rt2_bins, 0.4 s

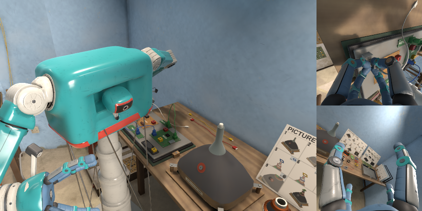R 439 -319 454, 53 84 -7, 85 -53 1, 126, tips 0 -73 123, 72 0 123, 0 72 123, -72 0 123. L -223 507 68, 49 -21 -84, 81 48 35, 5, tips 0 14 121, 6 0 117, 0 -4 116, -14 0 122. Base. Camera 742 -454 801, -59 65 -47, 74 67 0

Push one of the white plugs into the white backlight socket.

0 128 128 128 128 128 128 0 128 128 128 128 128 128 128 128 128 128 128 128 129 127 127 127 128 126 255 128 124 124 124 128 121 128 133 121 132 128 120 128 128 128
